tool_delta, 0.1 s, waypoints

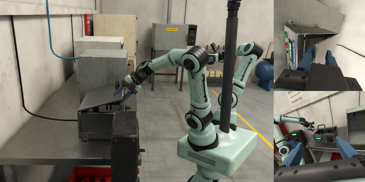R 437 285 1544, -89 7 -44, -44 9 90, 94. L -83 427 1150, -68 74 -2, -74 -68 -2, 41. Camera 676, 1 32 95, 100 -3 0

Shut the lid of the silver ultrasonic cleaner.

R500499500500500500500 L501475511499500500499
